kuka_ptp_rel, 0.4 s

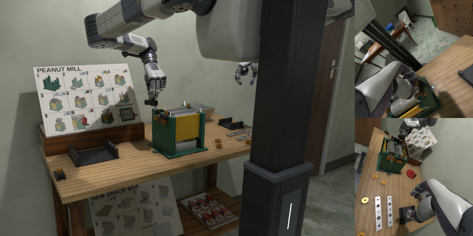R joints 18 93 -45 111 118 -37 -57, 406 -389 1048, 0 0 -100, 58 82 1, 39, tips 15 20 124, 23 73 125, 6 73 125, -10 41 66, -22 39 59. L joints 71 20 -90 77 103 -104 -125, 456 99 1015, -1 4 -100, 100 -9 -1, 6, tips 15 -36 124, 24 -60 126, 6 -55 125, -10 -41 63, -21 -40 57. Torso joints 875. Base. Camera -586 644 1261, 81 -52 -28, -54 -84 1

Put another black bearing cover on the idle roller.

R: PTP_REL {A1 -0.03, A2 -0.03, A3 -0.01, A4 0.06, A5 -0.13, A6 0.07, A7 0.11}
L: PTP_REL {A1 5.54, A2 -7.37, A3 -9.92, A4 -1.03, A5 1.97, A6 0.84, A7 -10.10}
L: GRIP(3.7)
L: SET_thumb({thumb_x 0.3, thumb_y 1.6, thumb_z 0.7})
